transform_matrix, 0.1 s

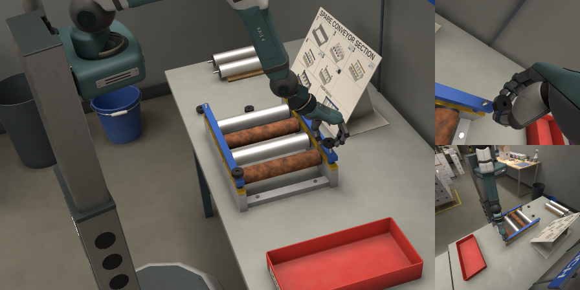R 557 -294 171, 0 0 -100, 85 -53 0, 27, tips 15 26 124, 24 68 125, 6 68 125. Base. Camera -205 -1425 1220, 28 75 -60, 89 -44 -12
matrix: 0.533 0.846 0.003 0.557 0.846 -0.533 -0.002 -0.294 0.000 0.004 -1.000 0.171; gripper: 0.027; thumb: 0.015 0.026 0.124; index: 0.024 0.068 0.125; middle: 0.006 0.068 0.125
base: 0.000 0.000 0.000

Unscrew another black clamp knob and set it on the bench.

matrix: 0.577 0.817 0.003 0.533 0.817 -0.577 -0.002 -0.313 0.000 0.004 -1.000 0.175; gripper: 0.012; thumb: 0.017 0.046 0.119; index: 0.022 0.058 0.122; middle: 0.005 0.059 0.122
